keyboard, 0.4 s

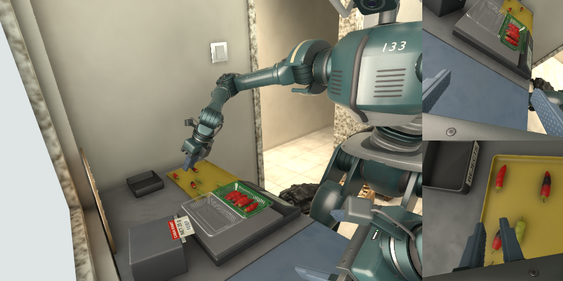R -124 358 788, -48 85 21, 57 12 81, 20. L 149 307 320, -41 52 75, 72 -32 61, 110. Base. Camera 438, -4 32 95, 99 12 0

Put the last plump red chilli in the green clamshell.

R> a27 f17 w37 k2 e15 j4
